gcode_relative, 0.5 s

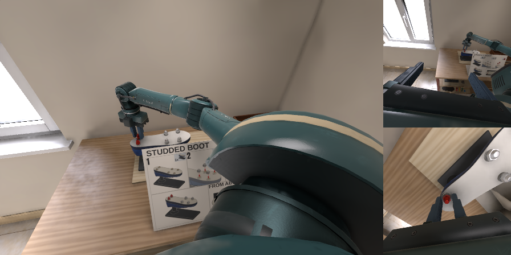R 584 -356 177, 0 1 -100, -96 -28 -1, 24. L 266 311 600, 64 -62 -45, -74 -66 -13, 110. Base. Head -54 38. Camera 80 -70 632, 46 -64 -62, -81 -59 0

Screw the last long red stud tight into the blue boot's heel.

T1 G91 G1 X0.5 Y0.3 Z-0.2 A-0.5 B-0.5 C57.7 S24.4
